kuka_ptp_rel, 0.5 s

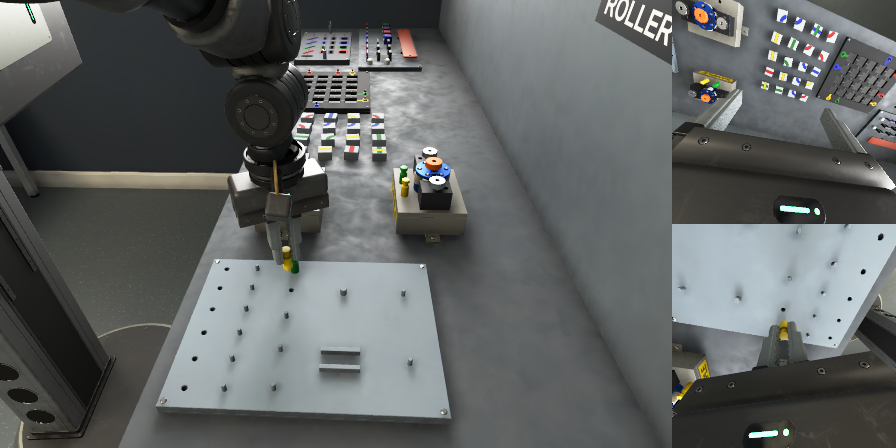R joints 107 24 -125 105 -59 8 58, 515 -212 65, 0 0 -100, -94 -33 0, 12. L joints 132 15 -130 76 -75 46 143, 590 228 332, 0 0 -100, 0 100 0, 110. Torso joints 759. Base. Camera 573 -645 449, 2 79 -62, 100 -3 -2

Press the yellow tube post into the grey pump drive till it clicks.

R: PTP_REL {A1 5.89, A2 -11.65, A3 4.50, A4 2.59, A5 0.26, A6 5.82, A7 -16.95}
R: GRIP(0.0)
L: PTP_REL {A1 -0.06, A2 -0.11, A3 0.03, A4 -0.04, A5 0.01, A6 -0.02, A7 0.08}
